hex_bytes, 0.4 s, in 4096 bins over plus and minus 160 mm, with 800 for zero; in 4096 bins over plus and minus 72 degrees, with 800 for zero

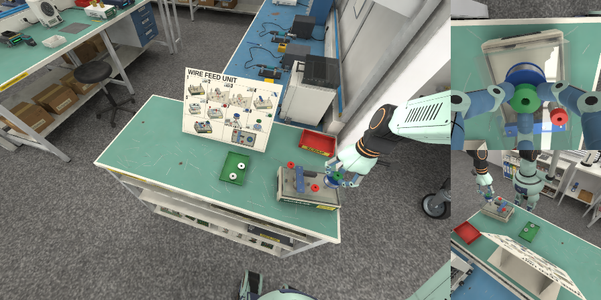R 379 550 284, 0 100 0, -76 0 -65, 26, tips 0 -22 146, 18 11 146, -18 10 146. Base. Camera 1525, 0 82 58, 100 0 0

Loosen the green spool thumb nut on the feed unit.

7F67FD7E1805802904C4B80072A8448F28A987470A87E86B800800800
